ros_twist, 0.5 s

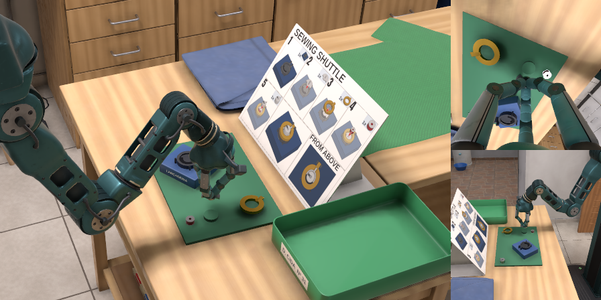R 496 3 82, 1 0 -100, -94 35 -1, 1, tips 0 -9 153, 8 4 152, -8 4 152. Camera -173 -1049 1220, 43 64 -63, 85 -53 3

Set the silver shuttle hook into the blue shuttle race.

twist: {linear: {x: 0.040, y: 0.207, z: 0.014}, angular: {x: 0.00, y: 0.01, z: -0.73}}
gripper: {position: 0.001}
thumb: {thumb_x: 0.000, thumb_y: 0.000, thumb_z: 0.000}
index: {index_x: 0.000, index_y: 0.000, index_z: 0.000}
middle: {middle_x: 0.000, middle_y: 0.000, middle_z: 0.000}
